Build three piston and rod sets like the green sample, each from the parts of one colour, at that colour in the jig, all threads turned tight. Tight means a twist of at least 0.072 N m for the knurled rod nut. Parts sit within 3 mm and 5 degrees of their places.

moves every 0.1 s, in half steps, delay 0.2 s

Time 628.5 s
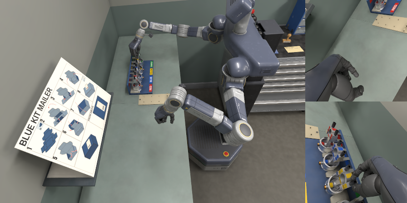C551 R449731556497600497428495431000t508537625i521557625m506544574r490541566l478540559e541702583 L500710387523597489586474457012t515473624i515435625m507457574r490460566l478461560e573687351

Rt508506498
hold
Rt502498500i499502500
Rt502495500i500505500
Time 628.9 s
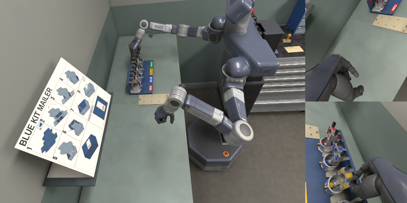C551 R449731556497600497428495431001t514535625i516559625m506544574r490541566l478540559e541702583 L500710387523597489586474457012t515473624i515435625m507457574r490460566l478461560e573687351

Rt500496500
Rt495498500i504503500
Rt490502500i509499500
Rt488505500i511495500
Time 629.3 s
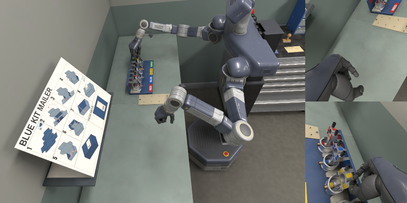C551 R449731556497600497428495431008t516531625i516563625m506544574r490541566l478540559e541702583 L500710387523597489586474457012t515473624i515435625m507457574r490460566l478461560e573687351

Rt492507500i508494500
Rt498507499i502493499
Rt504508499i497493499
Rt507508499i495492499
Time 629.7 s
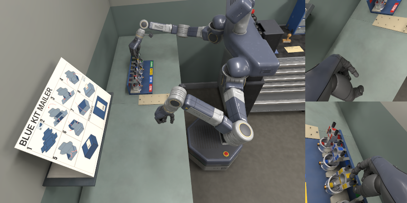C551 R449731556497600497428495431001t503536625i527558625m506544574r490541566l478540559e541702583 L500710387523597489586474457012t515473624i515435625m507457574r490460566l478461560e573687351

Rt506504500i496495499
Rt506503500i497496499
Rt507503499
Rt508503499i497497498
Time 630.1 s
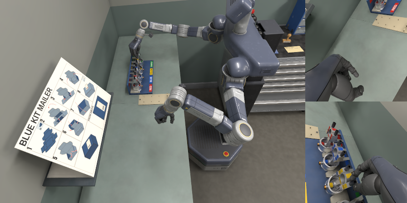C551 R449731556496600497428495431000t506539625i524555626m506544574r490541566l478540559e541702583 L500710387523597489586474457012t515473624i515435625m507457574r490460566l478461560e573687351

Rt508504499i496497498
Rt509505499i496497498
Rt509505498i496495498
Rt508506498
